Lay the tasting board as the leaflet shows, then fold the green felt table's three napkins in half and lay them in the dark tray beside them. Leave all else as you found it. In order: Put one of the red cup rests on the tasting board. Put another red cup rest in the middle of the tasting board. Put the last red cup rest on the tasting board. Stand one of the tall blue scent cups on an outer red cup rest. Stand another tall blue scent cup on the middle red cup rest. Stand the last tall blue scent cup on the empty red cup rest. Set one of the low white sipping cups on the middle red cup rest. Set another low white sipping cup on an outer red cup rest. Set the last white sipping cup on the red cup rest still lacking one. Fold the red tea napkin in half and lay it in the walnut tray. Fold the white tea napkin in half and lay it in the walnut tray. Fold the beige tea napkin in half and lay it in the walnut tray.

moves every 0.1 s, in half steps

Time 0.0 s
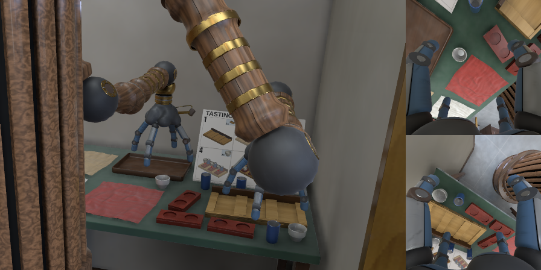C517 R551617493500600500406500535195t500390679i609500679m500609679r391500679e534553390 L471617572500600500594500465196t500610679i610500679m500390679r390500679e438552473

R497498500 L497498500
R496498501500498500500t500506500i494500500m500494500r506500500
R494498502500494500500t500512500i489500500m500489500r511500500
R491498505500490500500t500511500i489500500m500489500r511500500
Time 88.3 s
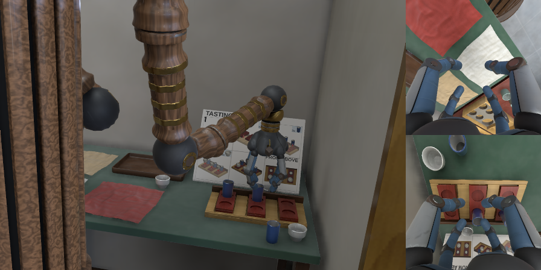C517 R559627539501600500441500581060t500460679i539500678m500539679r460500678e488581466 L383608568500600500483500401079t500550679i549500679m500451679r451500679e437559482

R501500438
R503500436
R501500438
R501500438
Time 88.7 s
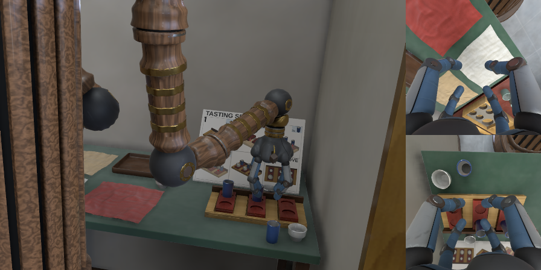C517 R560627526500600500441500581060t500460679i539500678m500539679r460500678e487583455 L383608568500600500483500401079t500550679i549500679m500451679r451500679e437559482

R501500438
R501500438
R501502438
R501502438
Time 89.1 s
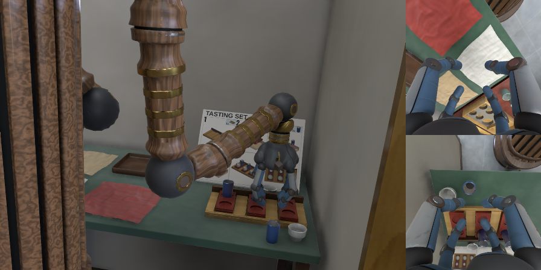C517 R561628512500600500441500581060t500460679i539500678m500539679r460500678e487585444 L383608568500600500483500401079t500550679i549500679m500451679r451500679e437559482

R501504440
R501514453
R502522470
R499524486
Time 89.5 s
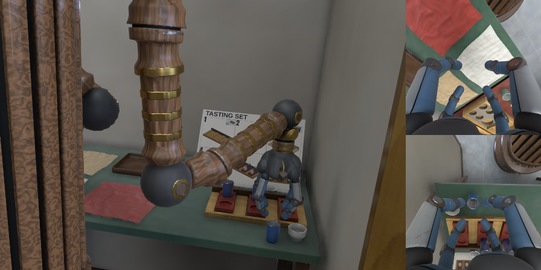C517 R562631502500600500441500581060t500460679i539500678m500539679r460500678e486585435 L383608567500600500483500401079t500550679i549500679m500451679r451500679e437559482

R497518497
R497510500
hold
hold
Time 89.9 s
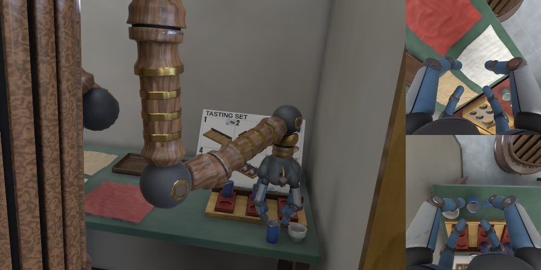C517 R562634502500600500441500581060t500460679i539500678m500539679r460500678e485585434 L383608568500600500483500401079t500550679i549500679m500451679r451500679e437560482

hold
R499502498
R499506498
R496510498
R496512498
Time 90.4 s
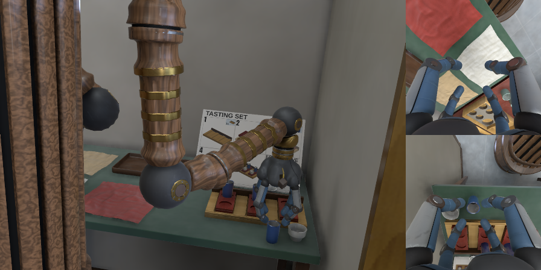C517 R562636502500600500441500581060t500460679i539500678m500539679r460500678e485585434 L383608568500600500483500401079t500550679i549500679m500451679r451500679e437559482

R499518498
R499520498
R497522497
R496522498
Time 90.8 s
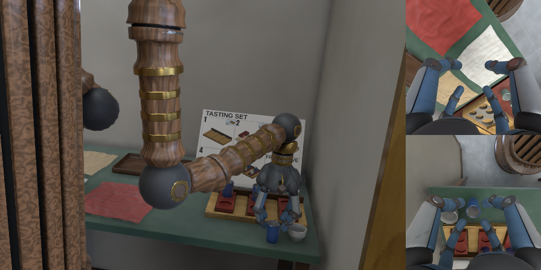C517 R562640502500600500441500581060t500460679i539500678m500539679r460500678e485585433 L383608568500600500483500401079t500550679i549500679m500451679r451500679e437559482

R497518500
R497516500
R499510498
R499506498
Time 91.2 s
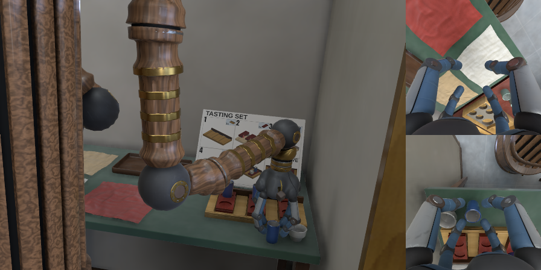C517 R562644502500600500441500581060t500460679i539500678m500539679r460500678e485585432 L383608568500600500483500401079t500550679i549500679m500451679r451500679e437559482

R497502500
hold
hold
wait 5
Rt500506499i496500500m500495500r504500500
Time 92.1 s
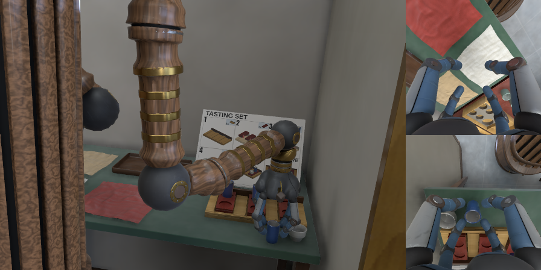C517 R562645502500600500441500581060t500460679i539500678m500539679r460500678e485585432 L383608568500600500483500401079t500550679i549500679m500451679r451500679e437559482

hold
Rt500505500i496500500m500495500r504500500
Rt500504500i496500500m500495500r504500500
R497498500t500504500i496500500m500495500r504500500
